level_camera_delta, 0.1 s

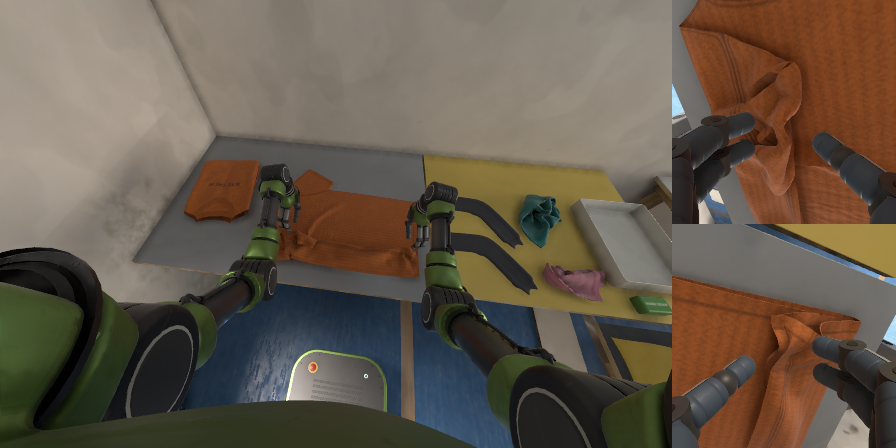R 293 787 452, -5 92 -40, 23 -37 -90, 44, tips 0 -31 146, 12 30 147, -12 30 147. L -179 781 527, -5 92 -39, 39 38 84, 44, tips 0 31 146, 12 -30 147, -12 -30 147. Base. Head 8 56. Camera 853, 0 83 56, 100 0 0

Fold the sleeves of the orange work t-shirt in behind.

R502482514509500499501t500499500i500500500m500501500 L502483514509500499501t500500500i500500500m500500500 B500500500
